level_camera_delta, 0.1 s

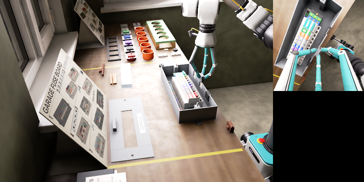R 257 565 939, 0 100 0, 99 0 11, 17, tips 0 -13 201, 13 8 200, -14 8 199. Base. Camera 666, -3 56 83, 100 6 0

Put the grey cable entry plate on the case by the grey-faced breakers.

R501505499500499499486t500512496i497491498m503491498 B500500500
